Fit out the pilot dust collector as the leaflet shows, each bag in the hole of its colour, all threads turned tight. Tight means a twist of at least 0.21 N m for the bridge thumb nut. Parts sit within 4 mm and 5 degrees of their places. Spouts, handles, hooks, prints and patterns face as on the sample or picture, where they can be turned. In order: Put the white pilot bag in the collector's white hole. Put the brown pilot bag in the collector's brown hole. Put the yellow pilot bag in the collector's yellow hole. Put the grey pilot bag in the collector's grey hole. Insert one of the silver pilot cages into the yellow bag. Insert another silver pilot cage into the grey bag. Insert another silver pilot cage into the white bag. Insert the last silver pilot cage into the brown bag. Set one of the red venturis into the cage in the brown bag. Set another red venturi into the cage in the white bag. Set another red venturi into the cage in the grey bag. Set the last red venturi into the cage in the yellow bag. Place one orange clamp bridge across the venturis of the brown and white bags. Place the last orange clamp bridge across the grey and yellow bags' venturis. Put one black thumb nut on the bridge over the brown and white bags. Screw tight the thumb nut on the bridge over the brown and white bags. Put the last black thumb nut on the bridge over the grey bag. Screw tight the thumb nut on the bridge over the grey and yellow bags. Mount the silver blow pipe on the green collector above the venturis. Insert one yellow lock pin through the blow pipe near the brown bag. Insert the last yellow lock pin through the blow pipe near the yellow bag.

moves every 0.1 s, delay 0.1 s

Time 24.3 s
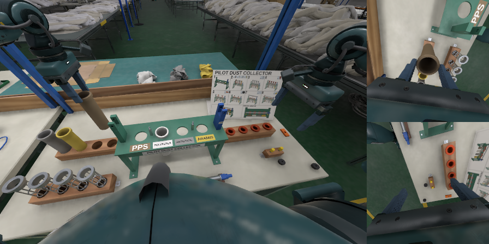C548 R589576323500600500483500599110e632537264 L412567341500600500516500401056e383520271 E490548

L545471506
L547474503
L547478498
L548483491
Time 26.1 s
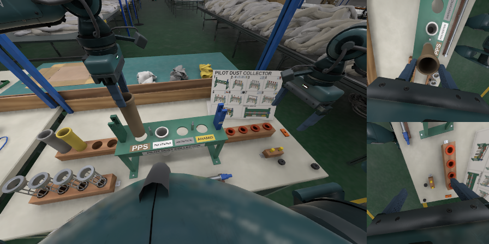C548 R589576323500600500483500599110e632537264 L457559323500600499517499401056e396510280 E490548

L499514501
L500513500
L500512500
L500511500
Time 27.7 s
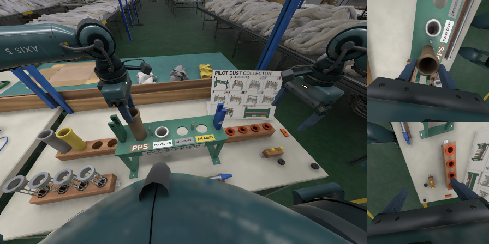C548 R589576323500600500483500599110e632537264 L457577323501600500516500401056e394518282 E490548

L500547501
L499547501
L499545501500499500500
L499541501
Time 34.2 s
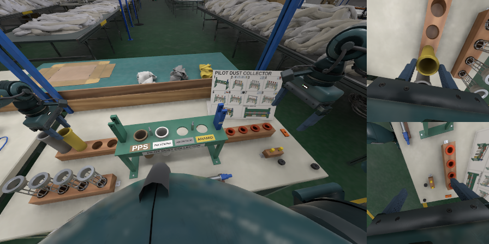C548 R589576323500600500483500599110e632537264 L368612331500600500517500401056e374538259 E490548

L500498500
L500490500
L500480500
L500468500
L502458500
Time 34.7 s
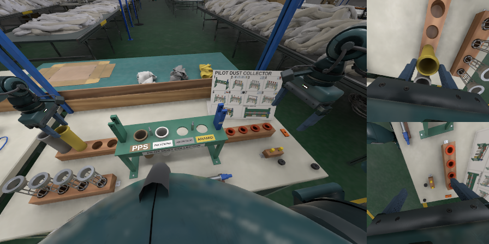C548 R589576323500600500483500599110e632537264 L368606331500600500517500401056e373537258 E490548

L511453503
L521452506
L532456509e506481508
L538461510e508481511
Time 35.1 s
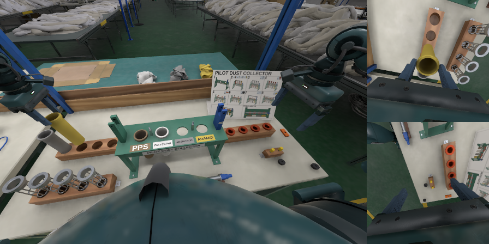C548 R589576323500600500483500599110e632537264 L374587333500600501517500401056e373531257 E490548

L543465509e509483512
L546468509
L549471508
L549473508
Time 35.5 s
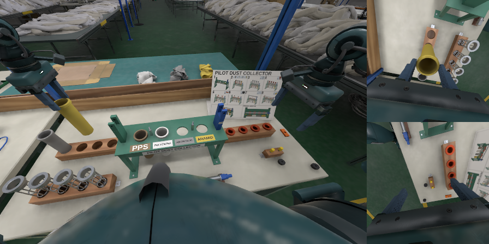C548 R589576323500600500483500599110e632537264 L392573337500600500517500401056e377524262 E490548

L551476506
L552478505
L552479505e520484519
L553480504
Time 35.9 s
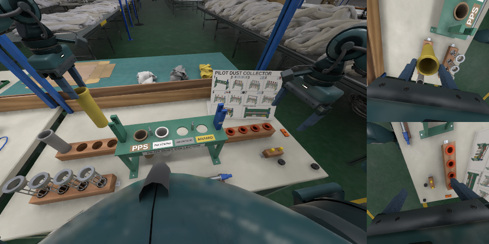C548 R589576323500600500483500599110e632537264 L414563339500600500517500401056e384518270 E490548

L553482503
L554483503
L554484503
L554485502
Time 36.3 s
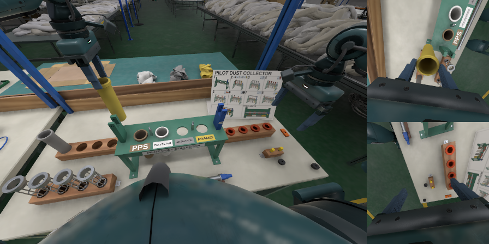C548 R589576323500600500483500599110e632537264 L437555341500600500517500401056e394512278 E490548

L554486501e533486518
L555486500e536486517
L555487500e538488516
L555488500e540491516
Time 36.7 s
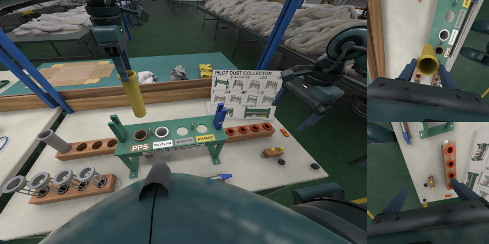C548 R589576323500600500483500599110e632537264 L460549341500600500517500401056e407507286 E490548

L555489500e542492514
L555491499e544493512
L556492498e546494509
L556493497e549496508
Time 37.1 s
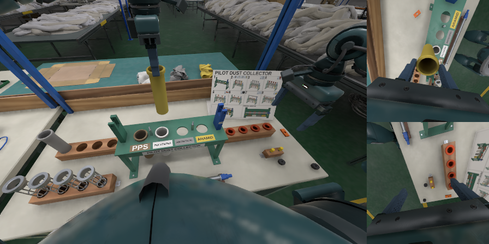C548 R589576323500600500483500599110e632537264 L484545341500600500517500401056e425503292 E490548

L555496497500500500500e549498504
L556499496
L554505493
L550512490
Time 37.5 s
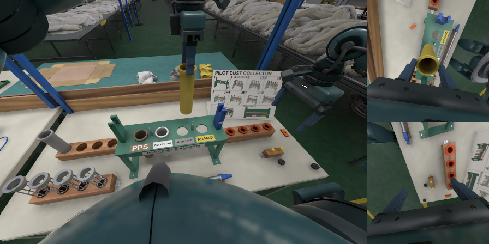C548 R589576323500600500483500599110e632537264 L507543339500600499517499401056e447502294 E490548

L538522488
L525530488
L511529491
L503523495
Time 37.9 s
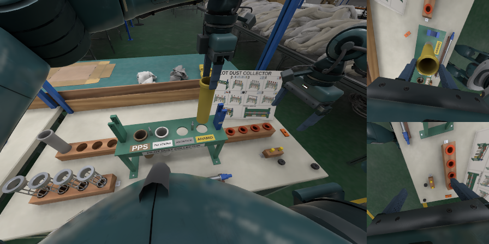C548 R589576323500600500483500599110e632537264 L522553334500600500517500401056e459506294 E490548

L500513498
hold
hold
hold
L499505501
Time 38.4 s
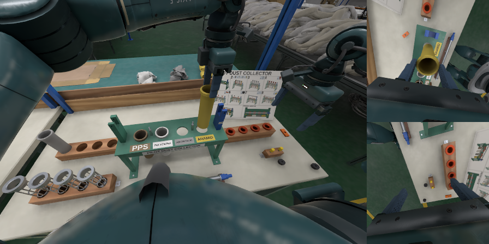C548 R589576323500600500483500599110e632537264 L522558334500600500517500401056e457509296 E490548

L499511501
L500515501
L500514501
L500513500
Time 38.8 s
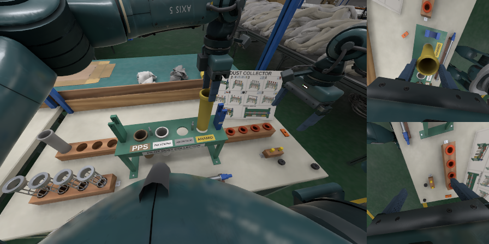C548 R589576323500600500483500599110e632537264 L522563334501600499517499401056e457510296 E490548

L500513500
L500513500
L500514500
L500514500500500500500
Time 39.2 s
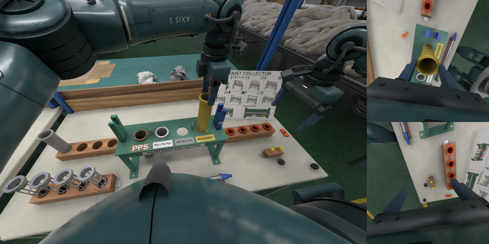C548 R589576323500600500483500599110e632537264 L522566334501600500517500401056e456512298 E490548

hold
hold
hold
L500516500
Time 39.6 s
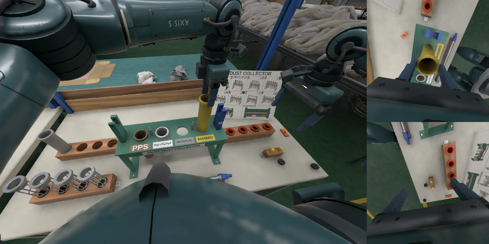C548 R589576323500600500483500599110e632537264 L522567334501600500517500401056e456513298 E490548

L500525500
L500535501
L500541501
L500545501
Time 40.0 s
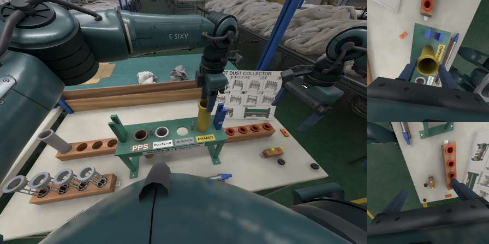C548 R589576323500600500483500599110e632537264 L522575334501600500517500401056e455516299 E490548

L500546500
L500546500
L500546500
L500544500
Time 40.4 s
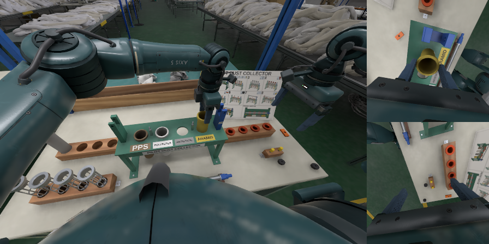C548 R589576323500600500483500599110e632537264 L522590334501600500517500401056e455523301 E490548

L500540501
L500533501
L500527501
L499523501
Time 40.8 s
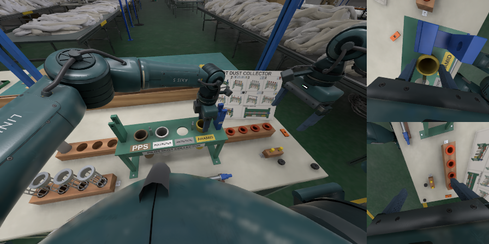C548 R589576323500600500483500599110e632537264 L522602334501600500517500401056e456530302 E490548

L499521501
L499516501
hold
L500506501
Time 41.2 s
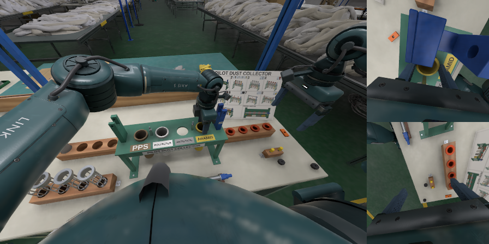C548 R589576323500600500483500599110e632537264 L522606334501600500517500401056e456532302 E490548

L499501500e501497500
L499500500e502496500
hold
hold
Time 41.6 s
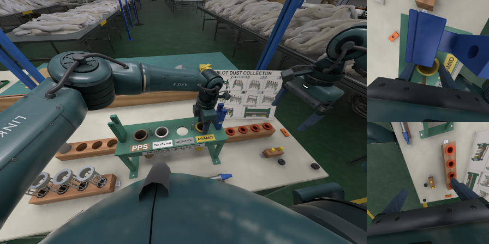C548 R589576323500600500483500599110e632537264 L522605334501600500517500401056e456531302 E490548

hold
L500500501500500501516
hold
L500500500
